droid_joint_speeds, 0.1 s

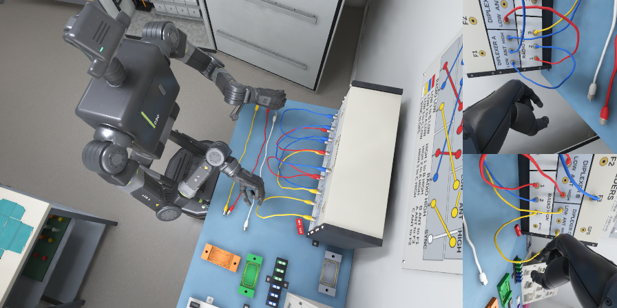R joints 19 13 -40 121 -36 -98 -9, 443 -191 154, 27 -75 -60, 95 31 4, 10, tips 15 29 124, 15 65 125, 7 43 74, -10 41 66, -22 39 60. L joints 13 23 -32 128 -25 -95 -8, 423 251 134, 24 72 -65, -95 31 0, 10, tips 15 -29 124, 15 -65 125, 6 -44 74, -10 -40 66, -21 -39 60. Torso joints 387. Base. Camera 529 -346 1150, -21 29 -93, 95 29 -12

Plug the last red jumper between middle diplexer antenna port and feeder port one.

[-0.20, -0.10, 0.03, -0.20, -0.45, -0.25, 0.39, 0.90, 0.000, 0.000, 0.000, 0.000, 0.000, 0.000, 0.000, 0.000, 0.000, 0.000, 0.000, 0.000, 0.000, 0.000, 0.000, -0.08, -0.28, -0.11, -0.35, -0.62, -0.27, 0.40, 0.90, 0.000, 0.000, 0.000, 0.000, 0.000, 0.000, 0.000, 0.000, 0.000, 0.000, 0.000, 0.000, 0.000, 0.000, 0.000, 0.000, 0.000, 0.000, 0.00]
